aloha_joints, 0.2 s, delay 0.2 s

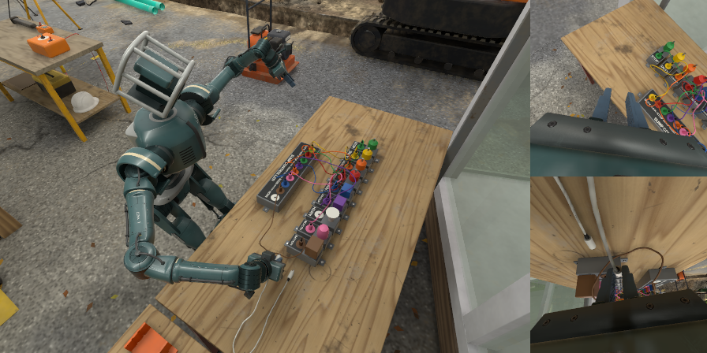R joints 80 60 -84 73 126 -69 99, 550 -300 81, 16 66 -73, -99 13 -10, 13. L joints 101 86 -62 118 78 -101 49, 407 451 306, 57 24 -79, 40 -92 1, 27. Torso joints 366. Base. Camera 686 -720 988, -24 63 -74, 95 31 -4
[1.768, 1.509, -1.084, 2.055, 1.362, -1.760, 0.848, 0.24, 1.402, 1.044, -1.465, 1.280, 2.204, -1.211, 1.735, 0.12, 0.366, 0.000, 0.000, 0.000]

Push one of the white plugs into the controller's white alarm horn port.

[1.781, 1.503, -1.088, 2.048, 1.364, -1.768, 0.845, 0.24, 1.756, 1.013, -1.524, 1.460, 1.908, -1.386, 1.830, 0.00, 0.363, 0.000, 0.000, 0.000]
